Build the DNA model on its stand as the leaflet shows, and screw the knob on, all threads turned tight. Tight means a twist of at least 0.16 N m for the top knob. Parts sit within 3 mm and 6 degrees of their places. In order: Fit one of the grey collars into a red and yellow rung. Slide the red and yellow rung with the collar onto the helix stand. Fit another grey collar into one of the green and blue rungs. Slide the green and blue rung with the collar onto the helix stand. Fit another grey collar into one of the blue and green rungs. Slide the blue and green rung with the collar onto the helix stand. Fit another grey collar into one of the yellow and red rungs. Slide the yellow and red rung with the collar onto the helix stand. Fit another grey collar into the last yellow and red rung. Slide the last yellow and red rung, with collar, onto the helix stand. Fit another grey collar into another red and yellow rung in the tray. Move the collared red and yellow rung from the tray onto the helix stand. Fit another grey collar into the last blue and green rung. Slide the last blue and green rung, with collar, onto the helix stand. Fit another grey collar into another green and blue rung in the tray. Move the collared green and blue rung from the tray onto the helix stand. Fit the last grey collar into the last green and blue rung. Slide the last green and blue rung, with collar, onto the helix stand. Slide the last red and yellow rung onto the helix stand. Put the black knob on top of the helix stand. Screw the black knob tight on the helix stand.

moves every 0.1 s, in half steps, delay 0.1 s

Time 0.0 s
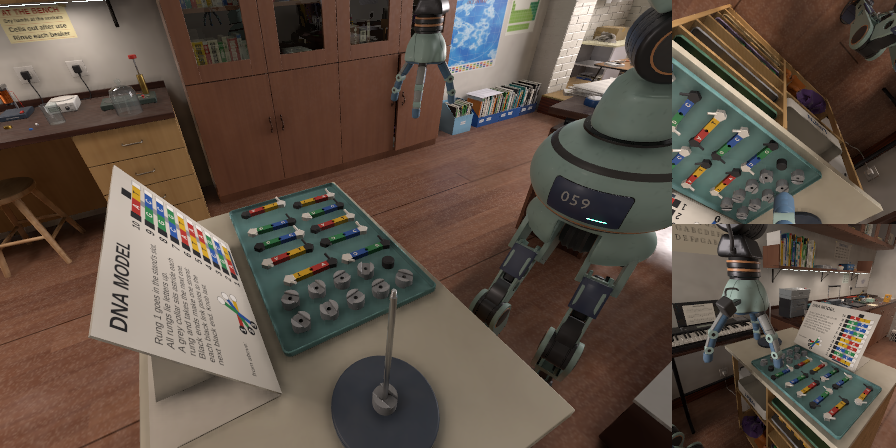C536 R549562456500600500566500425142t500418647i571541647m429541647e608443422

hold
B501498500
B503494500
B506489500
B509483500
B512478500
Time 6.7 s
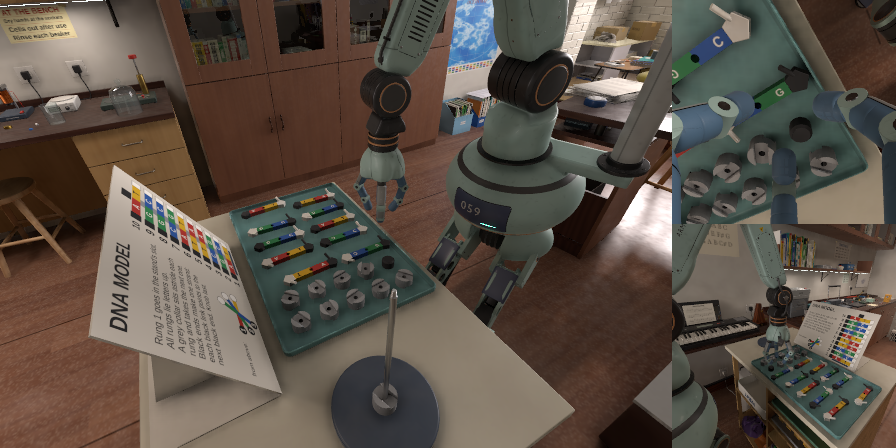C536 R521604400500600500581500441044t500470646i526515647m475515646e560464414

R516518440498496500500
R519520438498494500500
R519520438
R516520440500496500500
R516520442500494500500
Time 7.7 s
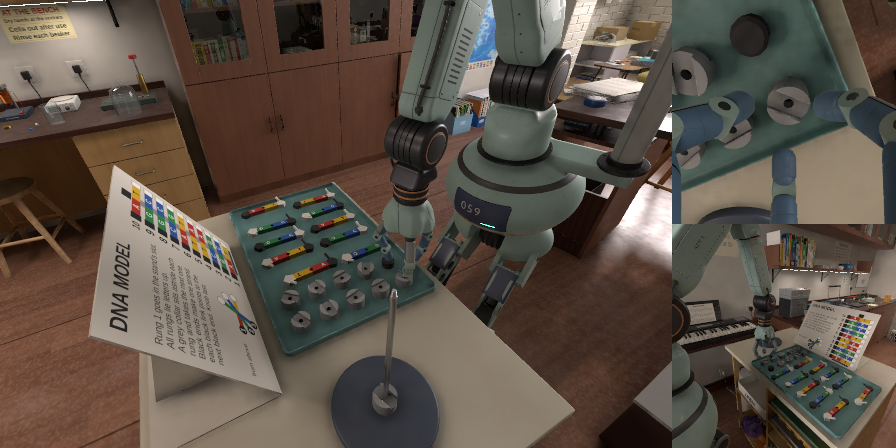C536 R529615371500600500585500447044t500470647i526515647m474515646e557472397

hold
R500502500
hold
hold
R500508500
R502516500
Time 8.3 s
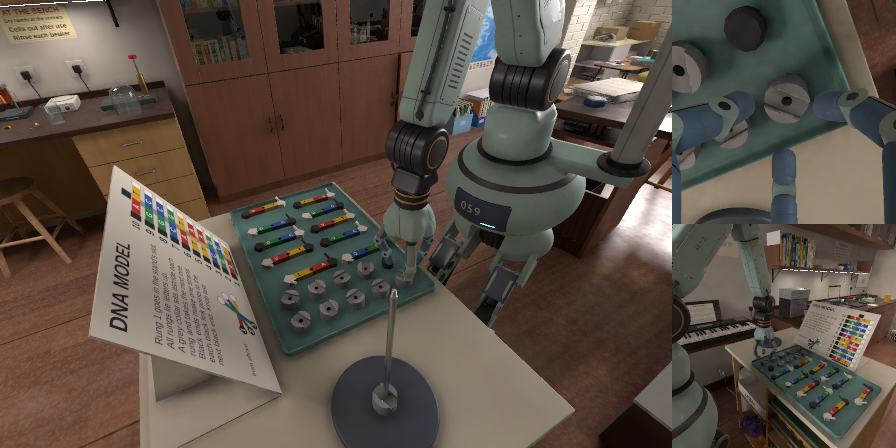C536 R529616370500600500585499447044t500470647i526515647m474515646e556473395

R502526500
R502532500500498500500
R502530500
R502520500
R500510500
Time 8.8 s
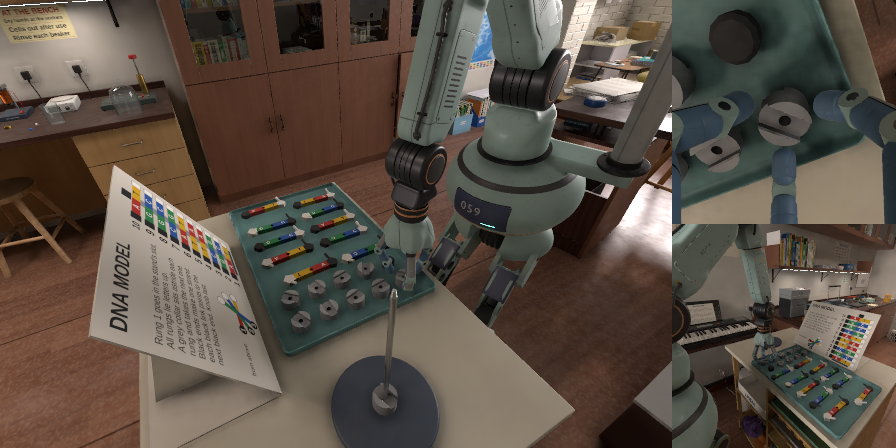C536 R530623370501600500585499448044t500470647i526515647m474515646e552478392

R500504500
hold
hold
Rt500505500i495497500m503498500
hold
Rt500505500m503498500
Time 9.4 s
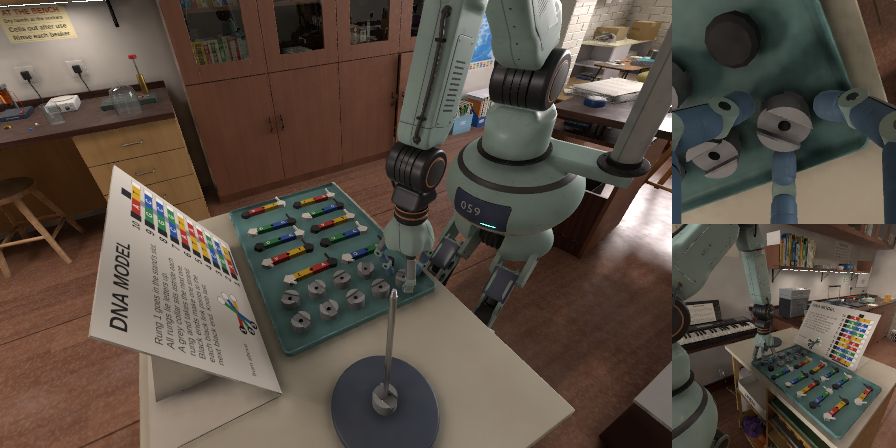C536 R530624370500600500585499448044t500470647i526515647m474515646e552479391

Rt500505500i495497500m503498500
Rt500505500i495497500m503498501
Rt500501500i499500500m504498501
Rt500502499i497498498m502499499
Rt500505498i493496497m505497497
R500498500t500504498i494496497m503498497
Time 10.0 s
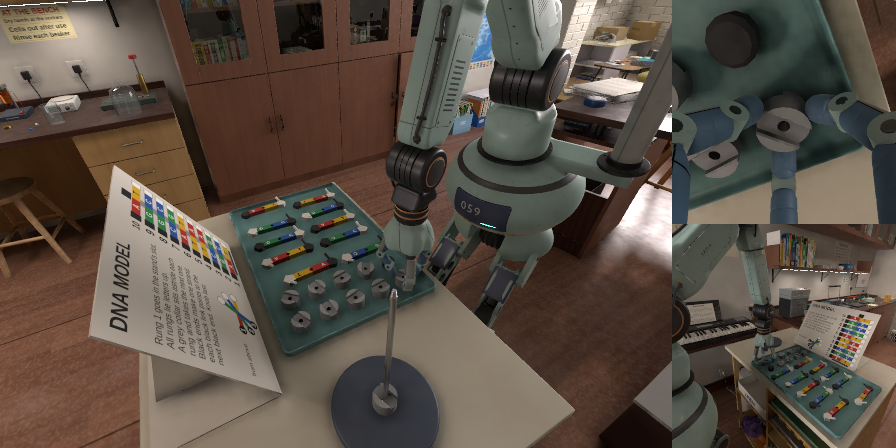C536 R530624370500600500585499448032t500476647i521512647m478512647e552479391

R500492500i495497498m503498498
R498484502500502500500
R490474508500506500500
R479470519500510500500m504499499
R460474534500520500500
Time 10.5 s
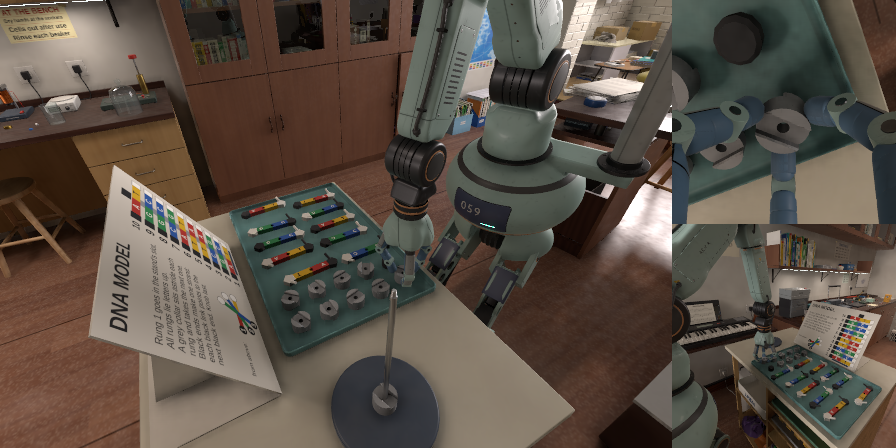C536 R530622371500600500585499447031t500477646i520512647m478512646e553476393

R441480547500530500500
R427488560500538500500
R419496567502542500500
R415500571502544500500
R415502571502544502500t500504499i496496498m504498499
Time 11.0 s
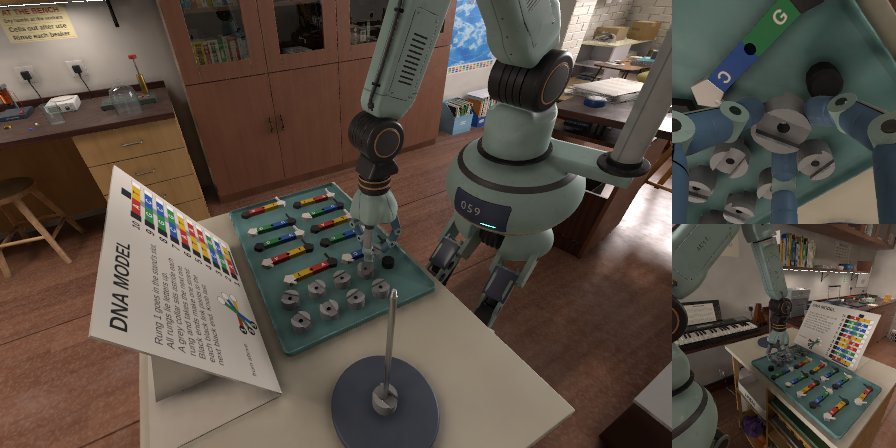C536 R515616383501600499568499427031t500477646i520512647m478512646e548475403

R415500571502542502500i495496498m505497498
R415500571500542500500
R415500571500544500500
R417502571502544502500
R417500569502544502500
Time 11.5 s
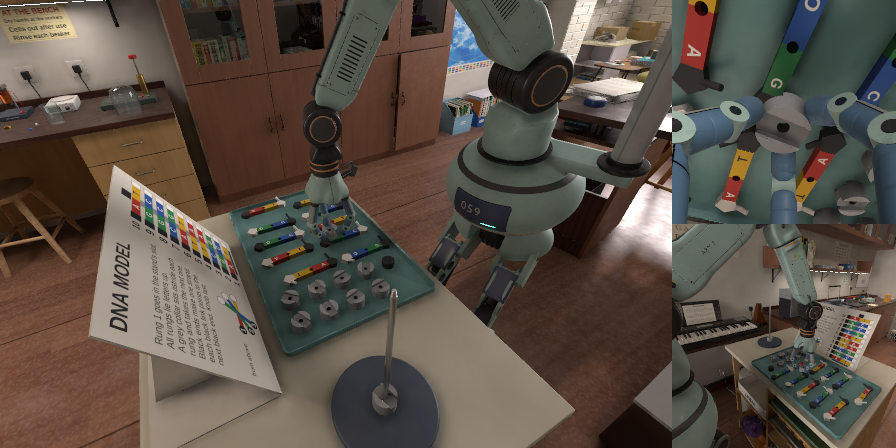C536 R489616404501600499528499404031t500477647i520512647m479512646e537481413

R413500570502544500500i495496498m504498499
R415500571502544500500i496497498m503499499
R415500571502544502500
R414500573500544502500m504498499
R417500569500542502500
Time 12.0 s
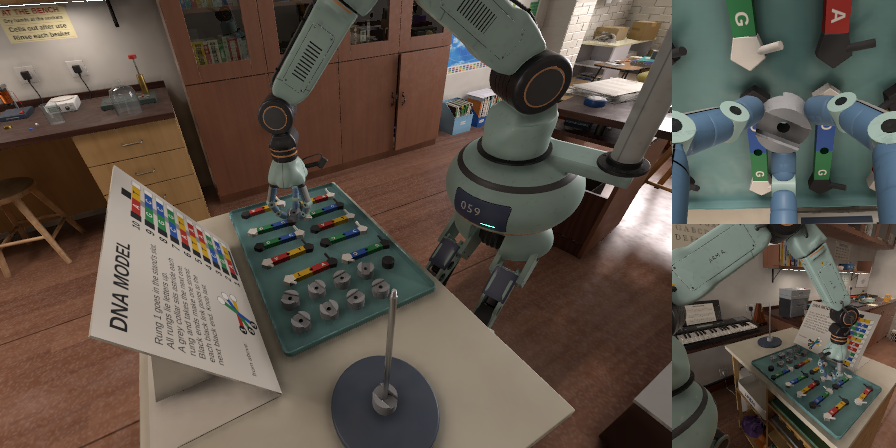C536 R468616422501600500490500400031t500477647i520512647m478512646e526490423

R417502567502540502500i495496498
R427506560502536500500t500505498i494496498m505497498
R443510547500530500500
R462512532500520502500
R479512519502512502500
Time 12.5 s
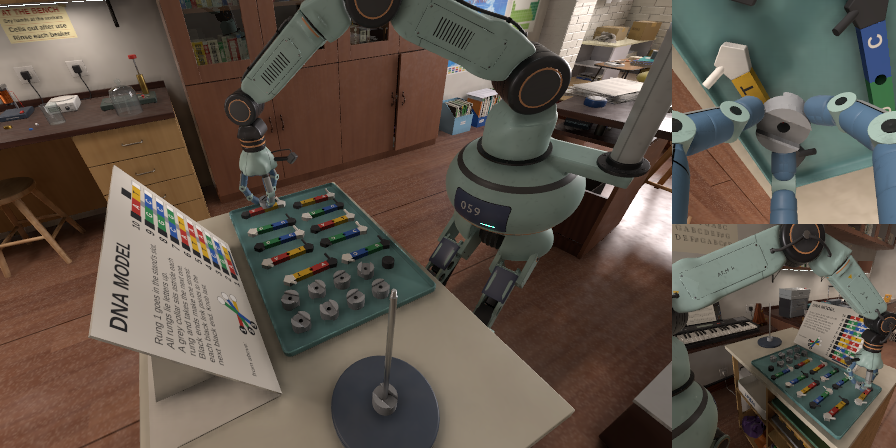C536 R445618441501600500453500412031t500477646i520512647m479512646e516505433

R491510507t500503499i496496499m503498499
hold
R500502498500500502500i496496498
hold
R500500500
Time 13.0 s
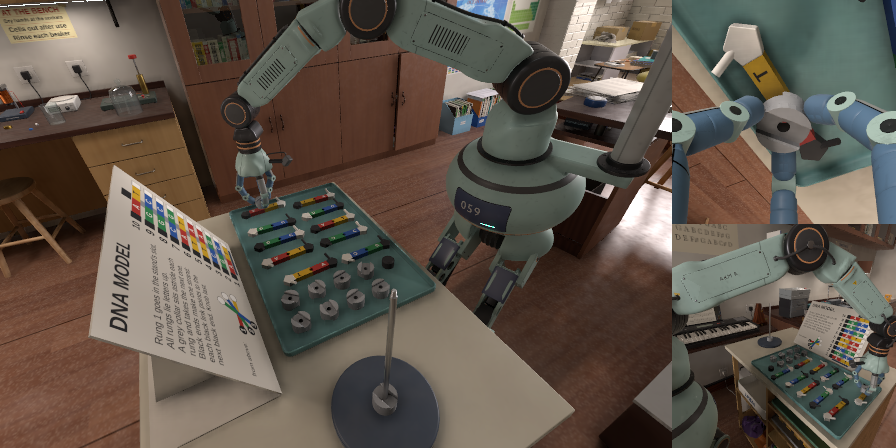C536 R442620443500600500448500415031t500477646i521511647m479512646e514508435

hold
R500504500500498500500
R502510500
R502514500500498500500
R500514500
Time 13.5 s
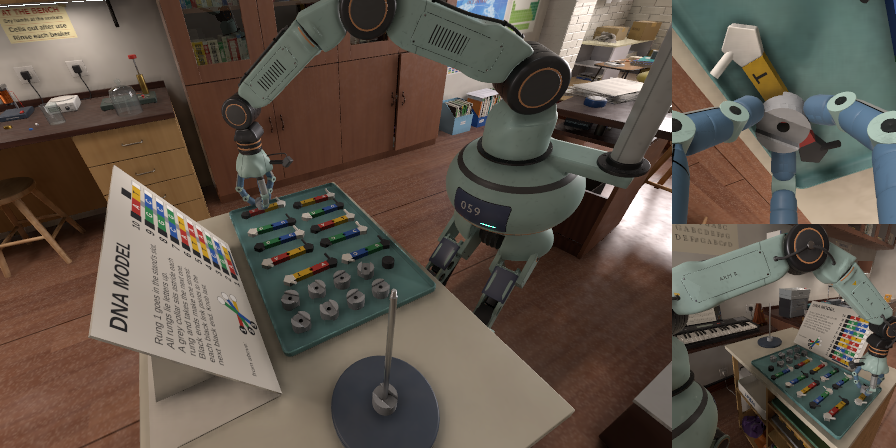C536 R442621443500600500448500414031t500477647i520511647m478512646e514508435

R500510500
R503506496
R505502493
R506500489
R506500489
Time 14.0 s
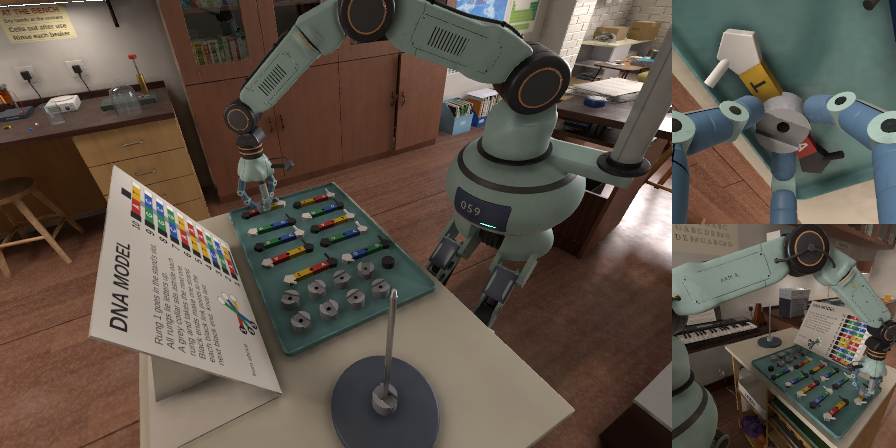C536 R443623442500600500449500414031t500477647i520511647m478512646e514509434

R504500490
Ri496498499
hold
hold
Rt500502499i498498499m502499499
Rt500499500i500499500m500499500
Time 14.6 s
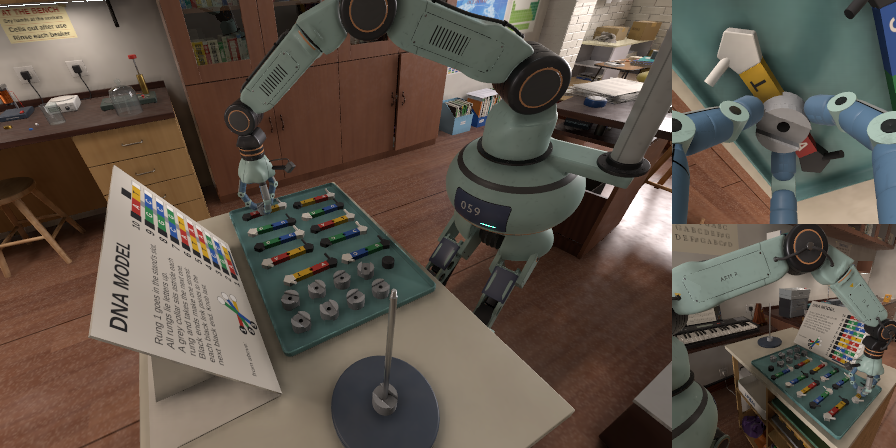C536 R444623441500600500449500414032t500477647i520512647m478512646e514509433

Rt500498500i502501500m498501500
Rt500497500i503501500m497502500
hold
Ri502501500m500501500
R502496500t500499500
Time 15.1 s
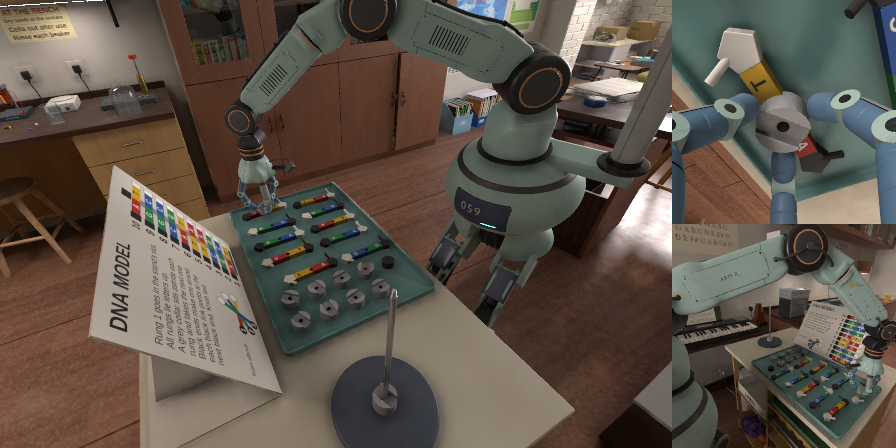C536 R444623441500600500449500414038t500473647i523513647m476514646e514509433

R502490500
R504480503500502500500
R509474506498506500500
R520474512498516502500
R535484520497526504500
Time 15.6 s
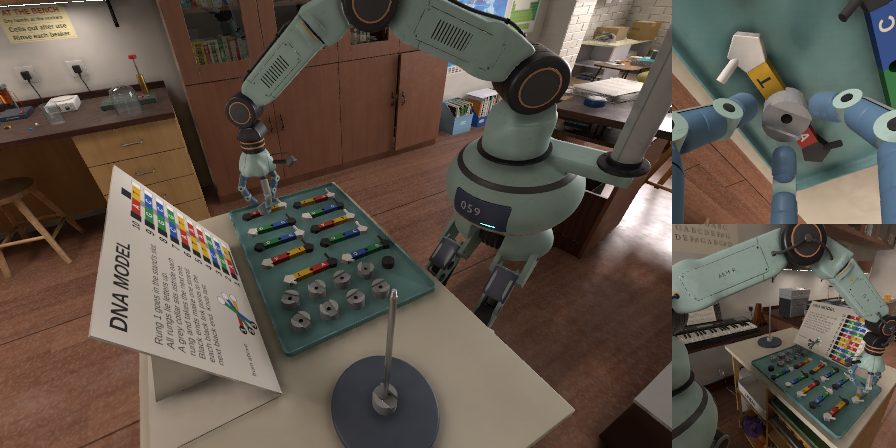C536 R445619442499600499446499416038t500473647i524513647m477514646e516505434

R540498525497530504500
R536514525498528502500
R526526517498520502500
R515536509
R506534503500502500500
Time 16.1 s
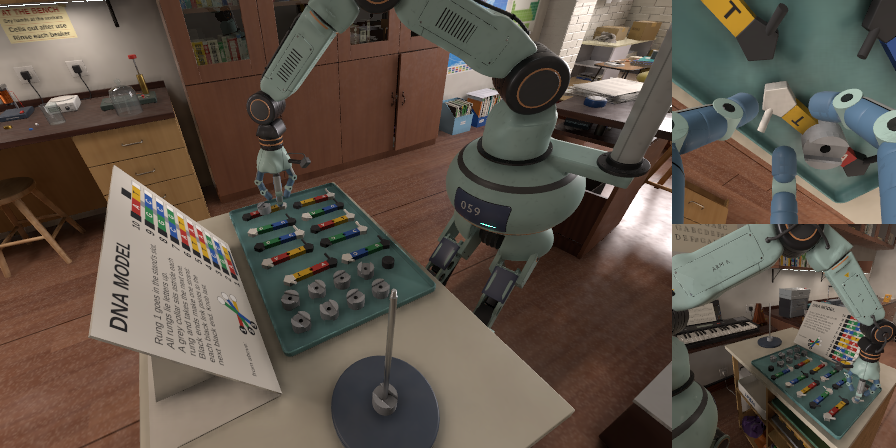C536 R454621447496600498428496431038t500473647i524513647m477514646e519498436

R502528502
R500516500
hold
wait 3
Rt500505500i494497499m503498500
hold
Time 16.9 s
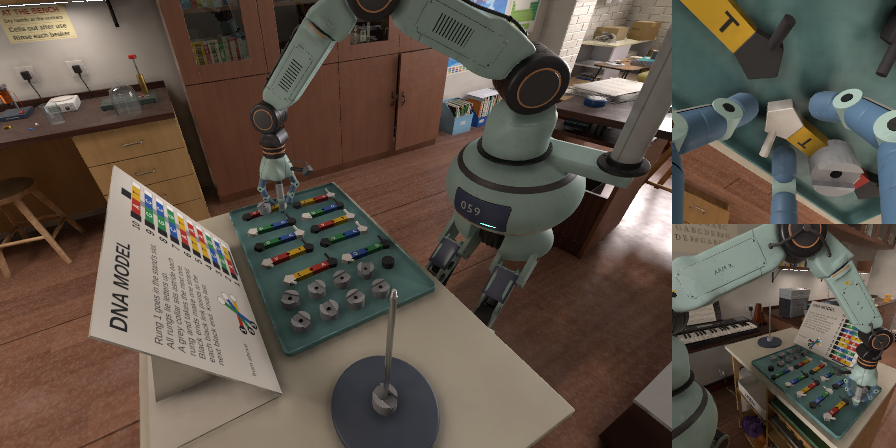C536 R454626447496600498428496431038t500472647i524513647m477514646e518501436

Rt500505500m503498501
Rt500505500i496498500m503498500
Rt500505500i496498500m504498500
Rt500505500m505497500
Rt500506500i496498500
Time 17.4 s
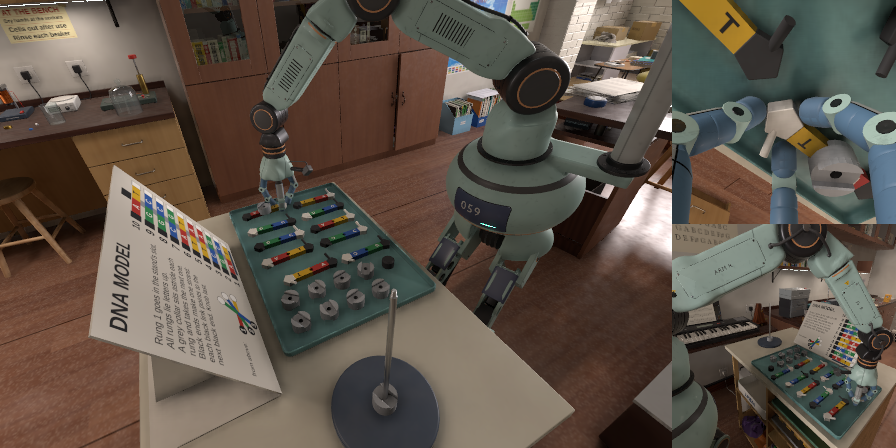C536 R455626447496600498428496431026t500479647i517510646m481511647e518501436

Rt500501499i500501500m504497500
Rt500504498i497498498m503498498
Rt500508496i490494495m509495495
Rt500513494i484490491m514493492
Rt500514494i483489491m515493492
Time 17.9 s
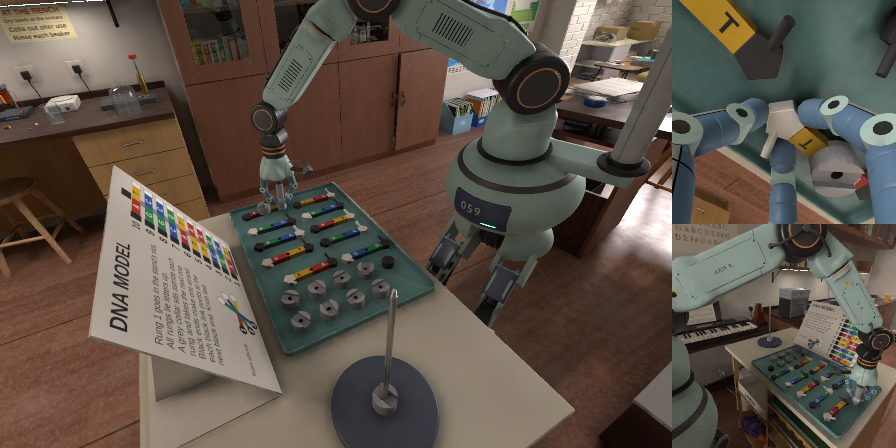C536 R454626447496600498428496431020t500481646i516510646m485508646e518501436

R500496500
R500490500
R500484502t500512495
R500476502i484489490
R500474500
